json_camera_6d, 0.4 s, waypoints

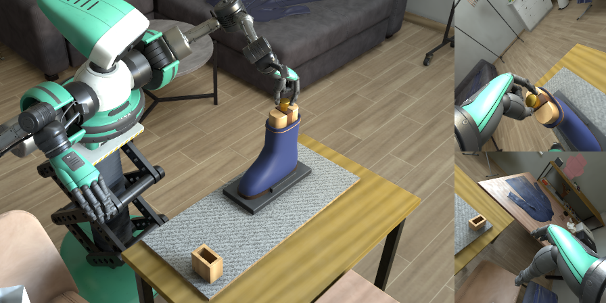R -307 111 1234, 0 78 63, 80 37 -46, 96, tips 15 -12 123, 21 106 124, 4 106 125, -13 107 122, -28 104 102. L 174 -153 1660, -2 79 62, -83 33 -44, 8, tips 2 -31 124, 29 -63 126, 7 -44 69, -10 -41 62, -21 -41 56. Camera 1239, 0 -78 -63
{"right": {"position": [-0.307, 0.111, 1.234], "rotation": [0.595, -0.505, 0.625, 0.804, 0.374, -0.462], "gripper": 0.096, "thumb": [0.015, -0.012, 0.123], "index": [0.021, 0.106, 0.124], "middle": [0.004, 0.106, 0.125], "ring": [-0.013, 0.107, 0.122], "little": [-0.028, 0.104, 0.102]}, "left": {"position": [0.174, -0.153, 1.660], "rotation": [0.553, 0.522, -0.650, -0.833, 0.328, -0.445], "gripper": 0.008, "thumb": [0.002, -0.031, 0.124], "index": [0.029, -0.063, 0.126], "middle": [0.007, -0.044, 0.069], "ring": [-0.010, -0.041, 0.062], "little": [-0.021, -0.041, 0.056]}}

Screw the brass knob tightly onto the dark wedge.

{"right": {"position": [-0.307, 0.111, 1.234], "rotation": [0.595, -0.505, 0.625, 0.804, 0.374, -0.463], "gripper": 0.096, "thumb": [0.015, -0.012, 0.123], "index": [0.021, 0.106, 0.124], "middle": [0.004, 0.106, 0.125], "ring": [-0.013, 0.107, 0.122], "little": [-0.028, 0.104, 0.102]}, "left": {"position": [0.174, -0.153, 1.661], "rotation": [0.552, 0.522, -0.650, -0.834, 0.328, -0.444], "gripper": 0.009, "thumb": [-0.003, -0.029, 0.124], "index": [0.034, -0.065, 0.125], "middle": [0.006, -0.045, 0.069], "ring": [-0.010, -0.041, 0.062], "little": [-0.021, -0.041, 0.056]}}
